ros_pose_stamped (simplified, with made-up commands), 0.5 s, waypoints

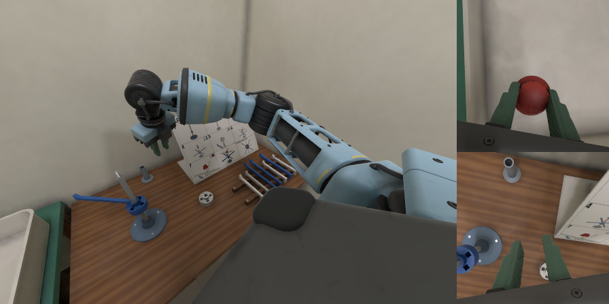R 612 -233 995, 28 -7 -96, 18 -98 13, 26. L 554 417 935, 37 -18 -91, -45 -89 -1, 34. Base. Head -50 38. Camera 179 -66 1297, 51 -60 -61, -76 -65 0
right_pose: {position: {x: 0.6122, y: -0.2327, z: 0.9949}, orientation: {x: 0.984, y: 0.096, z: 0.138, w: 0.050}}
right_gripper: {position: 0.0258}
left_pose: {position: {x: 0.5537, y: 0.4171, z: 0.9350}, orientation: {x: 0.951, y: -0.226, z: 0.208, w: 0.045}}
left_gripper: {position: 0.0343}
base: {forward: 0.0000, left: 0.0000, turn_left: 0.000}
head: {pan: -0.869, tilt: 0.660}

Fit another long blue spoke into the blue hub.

right_pose: {position: {x: 0.5037, y: -0.3925, z: 0.9277}, orientation: {x: 0.981, y: 0.013, z: 0.163, w: 0.100}}
left_pose: {position: {x: 0.5537, y: 0.4172, z: 0.9352}, orientation: {x: 0.951, y: -0.226, z: 0.208, w: 0.045}}
left_gripper: {position: 0.0219}
